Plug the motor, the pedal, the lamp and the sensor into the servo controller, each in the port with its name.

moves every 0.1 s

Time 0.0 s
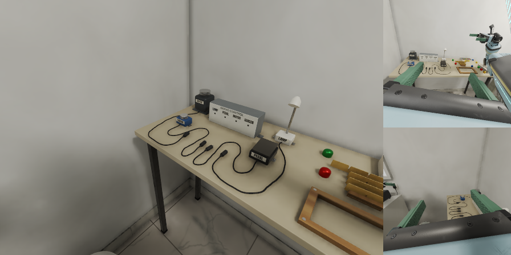C531 R562508305428508569568482572110e640569262 L444525277579507561560510421110e364565192 E479531

hold
B501500498
B502502491
B505504482
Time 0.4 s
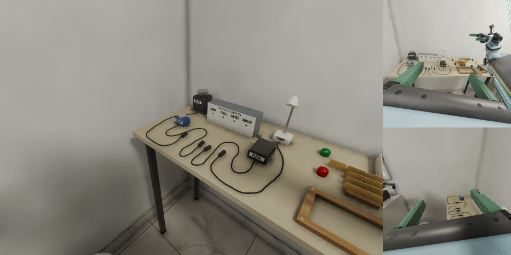C531 R562508305428508569568482572110e640569263 L444525277579507561560511421110e364565191 E479531

B507505474
B510506466
B512508458
B514510450
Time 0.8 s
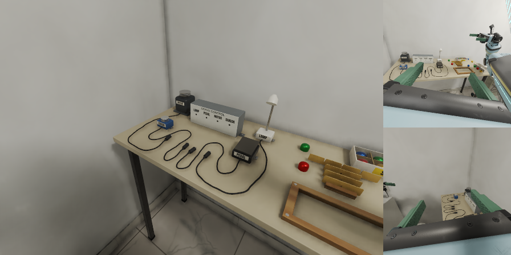C531 R562508305428508569568482572110e640569264 L444525277579507561560511421110e365565189 E479531

B516511443
B518511437
B520512432
B521513427
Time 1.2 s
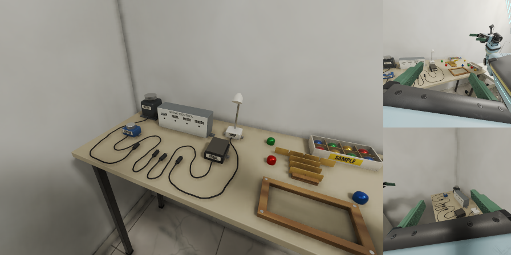C531 R562508305428508569568482572110e639569265 L444525277579507561560511421110e365565187 E479531

B522514424
B523514422
B523514420
B524515417
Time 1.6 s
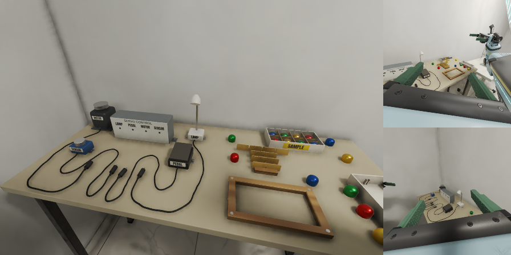C531 R562508305428508569568482572110e639569265 L444525277579507561560510421110e365565186 E479531

B524515418
B523514420
B522514422
B522514423
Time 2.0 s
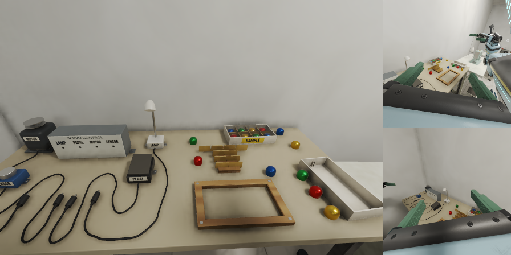C531 R562508305428507569568482572110e639569265 L444525277579507561560511421110e365565187 E479531

B521513428
B519512433
B517511438
B516510445
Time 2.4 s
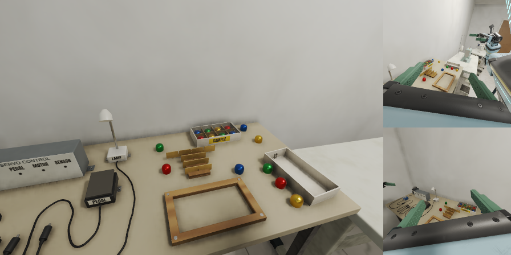C531 R562508305428508569567482572110e640569264 L444525277579507561560510421110e365565188 E479531

B514509452
B512508458
B509506467
B507505475
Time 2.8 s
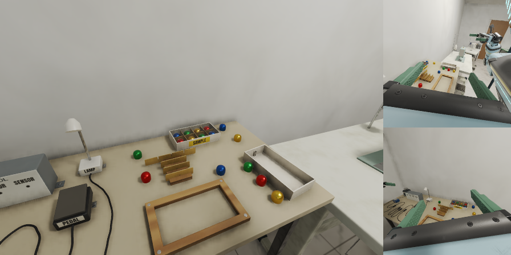C531 R562508305428508569567482572110e640569263 L444525277579507561560510421110e365565190 E479531

B504503483
B502502492
hold
hold
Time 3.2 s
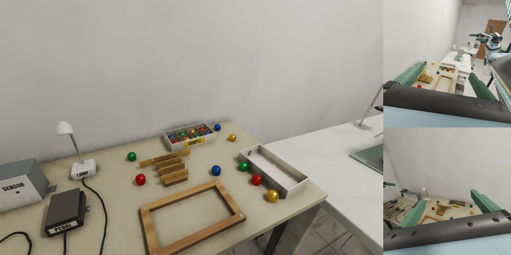C531 R562508305428508569568482572110e640569262 L444525277579507561560510421110e364565192 E479531

hold
hold
E504501
E522503
E551507
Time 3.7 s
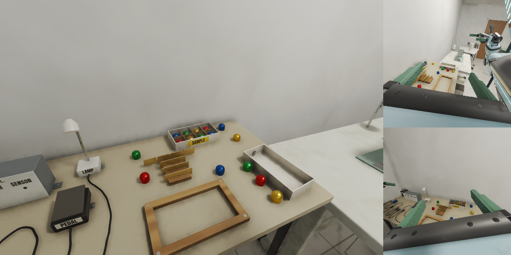C531 R564508304430508571569482570110e641569259 L445525279581507559558510419110e363565195 E480531

E586512
E614516
E631518
E634518
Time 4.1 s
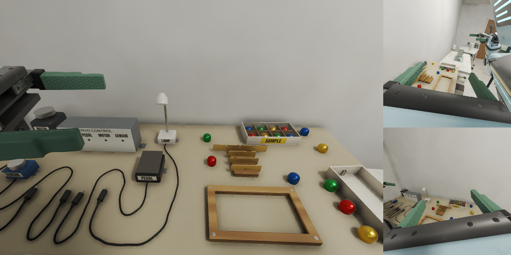C534 R589506271466508594592482535110e641568198 L471523297598507520519510402110e362563255 E504534

E621517
E595513
E559508
hold
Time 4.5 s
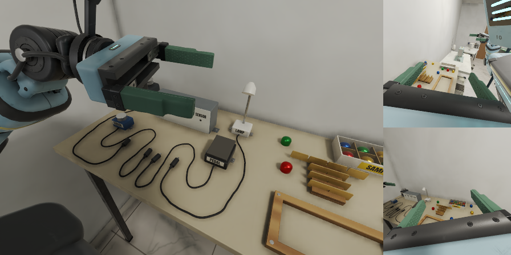C538 R599505226512508599598482490110e612567137 L505522303596507474473510404110e388562315 E531538

hold
hold
hold
hold
hold
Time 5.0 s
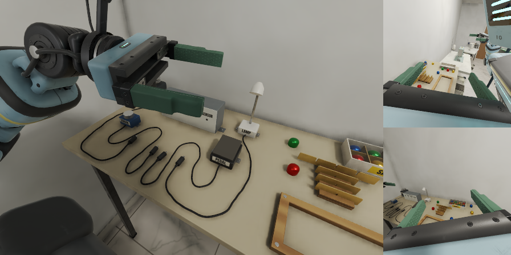C538 R598505224514508599598482488110e610567135 L506522303596507472471510405110e390562317 E533538

L496505504499497502460
L491511509497494505460
L486517514496490507460
L483521518495487509460
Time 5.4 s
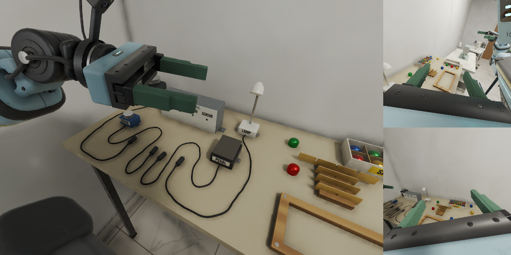C538 R598505224514508599598482488110e610567135 L502527307597514482482504402073e382557311 E533538

L481523519494486510460
L481524519494486511460
L481524520494486511471
L480524520494486511500
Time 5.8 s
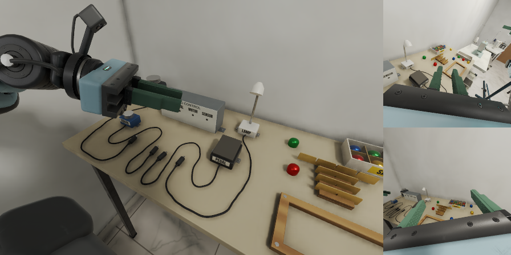C538 R598505224514507599598482488110e610567135 L494538316596529501503493400022e368533295 E533538

L479524520494485510500
L478525520494485511500
L478524520494486511500
L479524519494486511500
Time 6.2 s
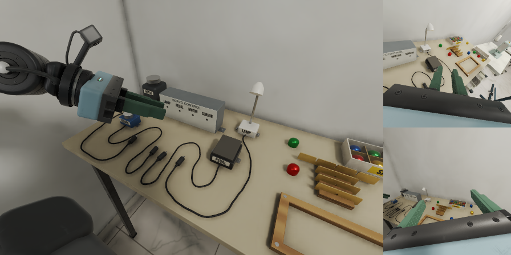C538 R598505224514508599598482488110e610567135 L484548325588544518526487404022e367517283 E533538

L479525519494485511500
L478525519494485511500
L478524519494486510500
L478524519494486510500
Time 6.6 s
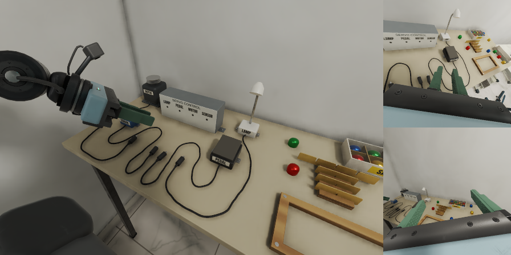C538 R598505224514508599598482488110e610567135 L475559333575559531548484414022e373501277 E533538

L477524519493486511500
L477524518493485511500
L477523518494485511500
L477524517495486511500
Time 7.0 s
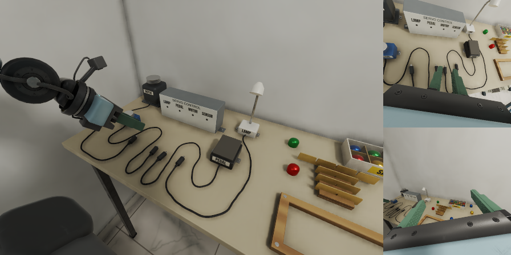C538 R598505224514508599598482488110e610567135 L465569341556573539568486428022e386485277 E533538

L480521515495488509500
L482518513495489508500
L483516512495490508500e524491511
L485516511496490507500e514498512
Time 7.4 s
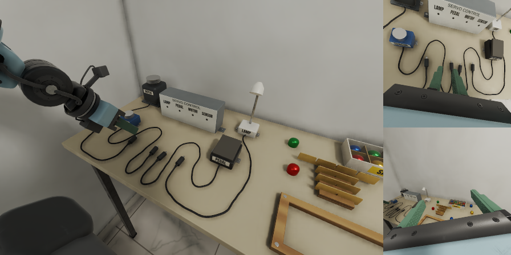C538 R598505224514508599598482488110e610566135 L457577347540582541580490441022e400478281 E533538

L485516511496490507500e509501513
L484516511496490507500e509502515
L482517513495489508500e511502516
L482516512495489508500e512503516
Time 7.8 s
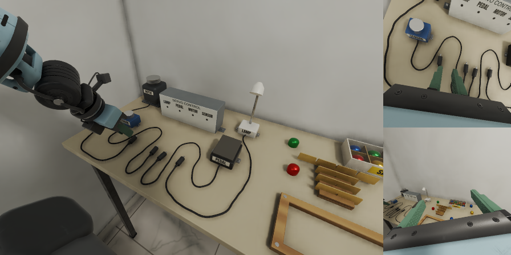C538 R598505224514508599598482488110e610566135 L450584352524588541589496455022e404479288 E533538

L487512509497492506500e508503513
L492508506498495504500e503503508
L495505503499497502500e499504505
Le495504502
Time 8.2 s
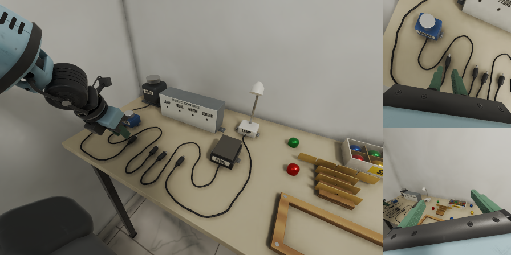C538 R598505224514508599598482488110e610567135 L447587354517590540592500461022e405481292 E533538

hold
L500500500
hold
hold
L503508506e498508510
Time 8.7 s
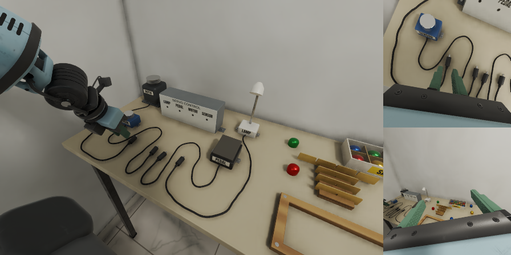C538 R598505224514508599598482488110e610567135 L447588355517590540592500462022e404482292 E533538

L506516511500501501500e496517520
L506520512e493521522
L505518510500501500500e491522519
L504516506e490520515
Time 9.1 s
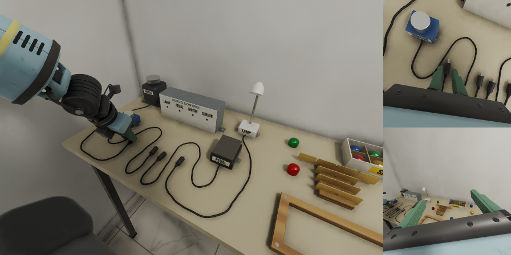C538 R598505224514508599598482488110e610567135 L449596359517590540592500460022e402490300 E533538

L502513504e491516511
L501508503e492512506
Le492509502
hold
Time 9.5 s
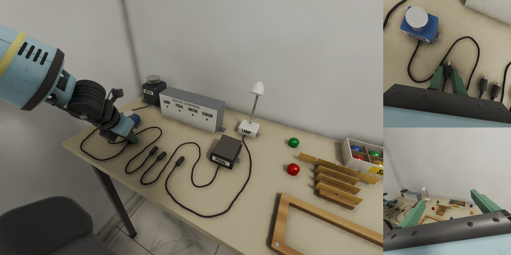C538 R598505224514508599598482488110e610566135 L450599360517590540592500460022e398495303 E533538

hold
hold
L500500500500500500477
hold
hold
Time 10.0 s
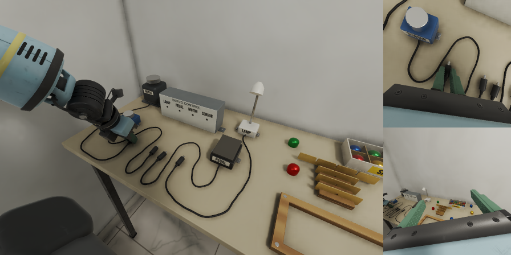C538 R598505224514508599598482488110e610566135 L450599360517590540592500460013e398496303 E533538

hold
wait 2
L508493502e497503501
L518486504e497504502
L530482505500501500500
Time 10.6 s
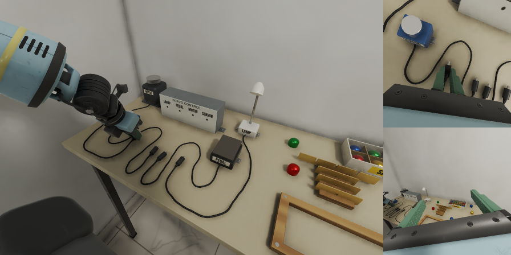C538 R598505224514508599598482488110e610566135 L455595361517590540592500460013e397497304 E533538

L540482506500503500500e517500512
L548485506500505500500e519505517
L551491505500506500500e522510521
L551495505500506499500e525513523
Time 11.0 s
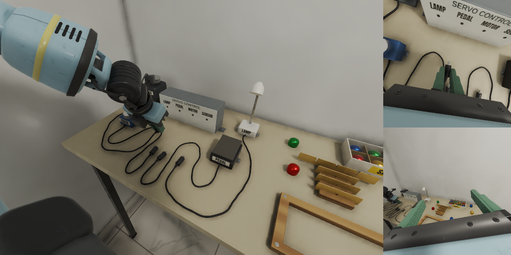C538 R598505224514508599598482488110e610566135 L476589363519590538589501454013e406498311 E533538

L550495507500505499500e524516523
L544496513500504499500e522520522
L536498517500503499500e520520519
L524499516e516513512
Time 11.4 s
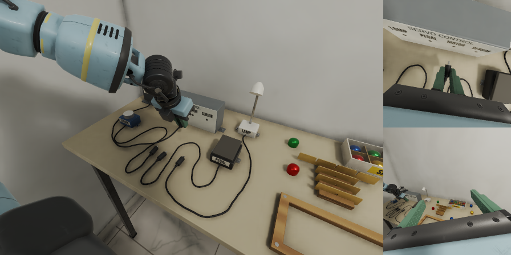C538 R598505224514508599598482488110e610567135 L493588369522591536586500449013e416506320 E533538

L512499511e511505506
L505499507e505503503
L503499504501500500500
hold
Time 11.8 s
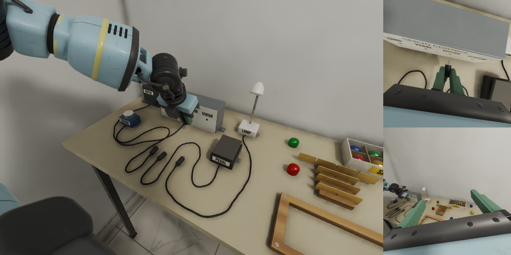C538 R598505224514508599598482488110e610567135 L496588372522590537586500449013e420508322 E533538

hold
hold
L501499503500499500500
L502499506e501505503
L503500507500499500500e500509505
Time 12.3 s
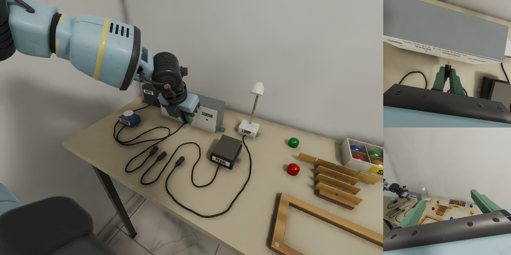C538 R598505224514508599598482488110e610567135 L496587373522590537586500450013e420508323 E533538

L503500507e500510505
L504500507e503505503
L504500507
L504499506
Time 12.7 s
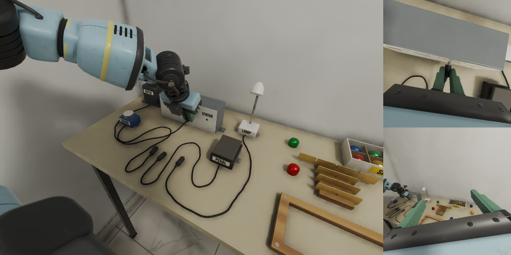C538 R598505224514508599598482488110e610567135 L498588376521590537587500450013e421511324 E533538

L504500507
L505500509
L505500510
L505500509
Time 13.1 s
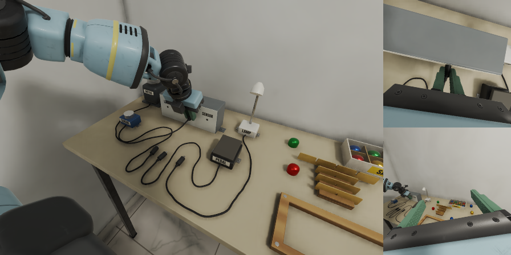C538 R598505224514507599598482488110e610567135 L499588378521591536587500450013e424511325 E533538

L504501509
hold
hold
L502501504
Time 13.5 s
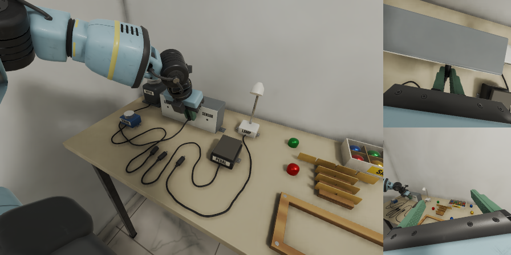C538 R598505224514507599598482488110e610567136 L499588378520591536587500450013e424512326 E533538

L499501500
L499501499
hold
hold
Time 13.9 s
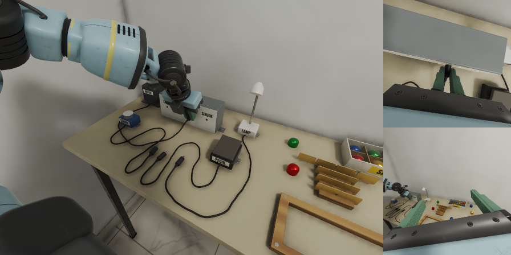C538 R598505224514508599598482488110e610567135 L498587377521590538587500450013e422511324 E533538

L500501499500500500510
hold
hold
L500499500
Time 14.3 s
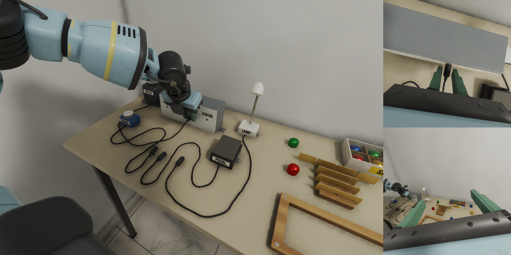C538 R598505224514508599598482488110e610567135 L498588377521590538587500450023e422511324 E533538

L498494497
L495486493
L490482483499501500500
L482483471
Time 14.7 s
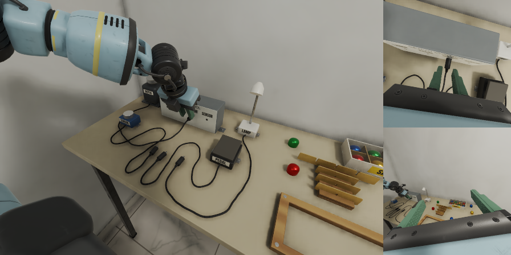C538 R598505224514508599598482488110e610567135 L495582372522590537586500449023e418508322 E533538

L476491462500502500500
L474502458500503500500e462505487
L474509457499504500500
L473511457498504501500
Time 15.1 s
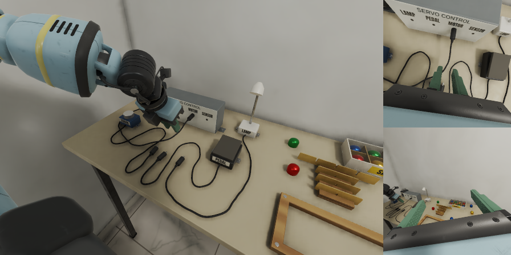C538 R598505224514508599598482488110e610567135 L485582356523590536584500446023e402509316 E533538

L474510459499503501500
L477509463499503500500
L482507471
L488505481499501501500
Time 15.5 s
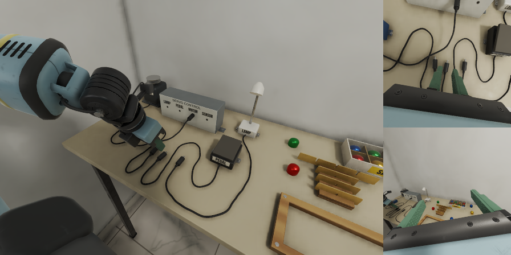C538 R598505224514508599598482488110e610567135 L475587339525591534582499443023e388516311 E533538

L493503489499501501500
L497502495
L499501498
hold
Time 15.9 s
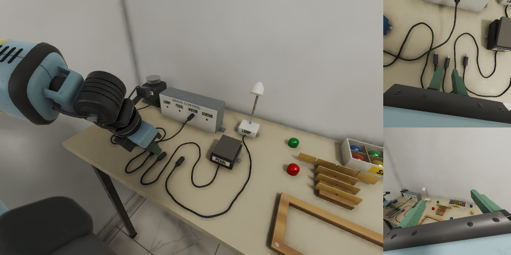C538 R598505224514508599598482488110e610567135 L473587337524591533581499442023e386518309 E533538

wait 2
L503508504
L505517508
L506521509501499500500
L505519508501499500500
